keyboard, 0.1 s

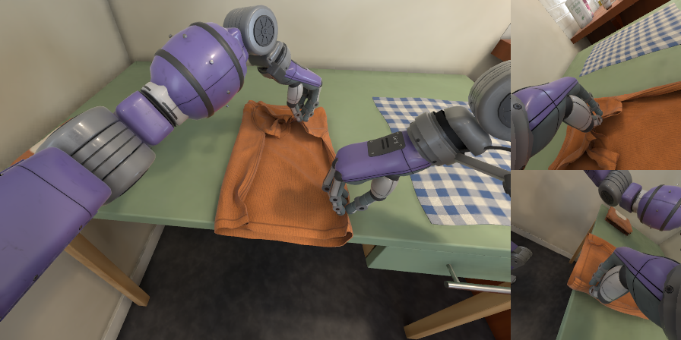R 146 303 213, 0 100 0, -96 0 27, 0, tips 16 42 122, 21 55 125, 4 53 124, -13 51 122. L 106 296 461, 7 100 4, -89 9 -44, 0, tips 16 -44 123, 21 -56 125, 4 -54 124, -13 -51 122. Base. Head 6 46. Camera 1147, 0 72 70, 100 0 0

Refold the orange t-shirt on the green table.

R> a3 r3 w1 L> a3 r3 w1
